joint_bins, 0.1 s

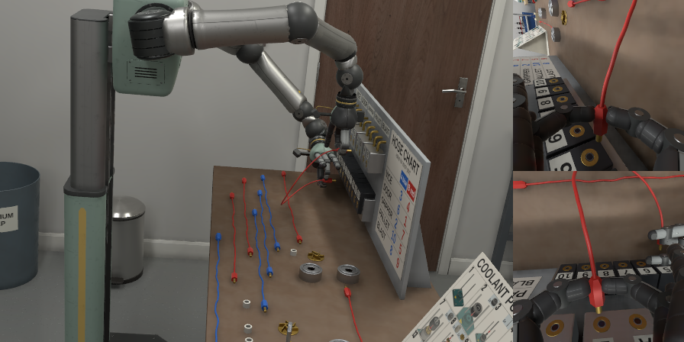R joints 102 4 -118 70 -65 21 66, 615 -13 220, 2 5 -100, -3 100 5, 8, tips 0 -16 128, 23 78 145, 0 9 129, -23 82 144. L joints 68 36 -115 60 -1 48 54, 614 122 75, 7 -87 -49, -1 49 -87, 8, tips 0 16 128, 23 -85 143, 0 -10 129, -23 -78 145. Torso joints 891. Base. Camera 212 -1855 818, 8 94 -34, 99 -5 9

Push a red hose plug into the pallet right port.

128 128 128 128 128 128 128 0 128 128 128 128 128 128 128 128 128 128 128 128 128 128 128 128 128 128 128 0 128 128 128 128 128 128 128 128 128 128 128 128 128 128 128 128
